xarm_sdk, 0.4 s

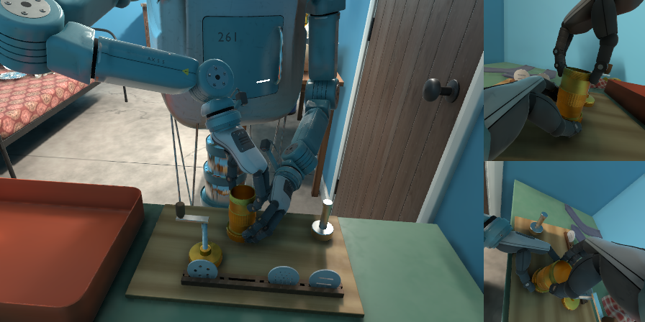R 398 -95 109, -10 -4 -99, 92 37 -11, 47, tips 15 16 124, 22 78 125, 4 78 126. L 394 -91 28, 3 -85 -53, -97 9 -21, 59, tips 19 -15 125, 21 -91 125, 4 -85 127. Base. Camera 881 -296 490, -80 32 -51, 35 93 3
right.set_servo_cartesian([398.1, -95.2, 109.3, -173.8, 0.1, 111.9])
right.set_gripper_position(419)
right.move_thumb(14.6, 15.6, 124.5)
right.move_index(21.8, 77.6, 125.4)
right.move_middle(4.4, 78.2, 125.5)
left.set_servo_cartesian([394.3, -91.5, 28.0, -158.7, -55.4, -113.3])
left.set_gripper_position(518)
left.move_thumb(18.8, -14.5, 125.0)
left.move_index(21.2, -91.2, 125.0)
left.move_middle(4.2, -84.9, 127.3)
base.move(0.0, 0.0, 0.0)

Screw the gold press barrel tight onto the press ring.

right.set_servo_cartesian([400.0, -94.9, 108.8, -174.2, -0.1, 59.4])
right.set_gripper_position(282)
right.move_thumb(16.6, 32.6, 121.4)
right.move_index(20.8, 65.5, 123.3)
right.move_middle(4.4, 71.2, 123.5)
left.set_servo_cartesian([394.8, -90.8, 27.5, -159.0, -55.4, -112.9])
left.set_gripper_position(385)
left.move_thumb(17.5, -30.3, 122.9)
left.move_index(21.6, -91.2, 125.1)
left.move_middle(4.1, -69.7, 124.8)
base.move(-0.1, 0.0, 0.0)
